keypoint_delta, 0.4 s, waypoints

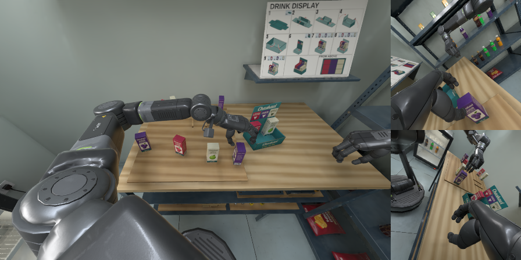R 533 409 254, 1 100 0, -94 1 34, 31, tips 15 24 124, 24 70 126, 7 70 126, -10 40 66, -22 39 60. L 178 398 334, 34 94 -3, -94 34 7, 57, tips 15 -10 124, 23 -82 125, 6 -83 125, -10 -40 66, -21 -39 60. Base. Head 35 43. Camera 543, -1 70 71, 100 2 0

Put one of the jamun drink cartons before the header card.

R500500500495500502504500499t500500500i500500500m500500500r500500500l500500499 L500524499509497501490504502t500495500i500505500m500505500r500500500l500500500 B500500500
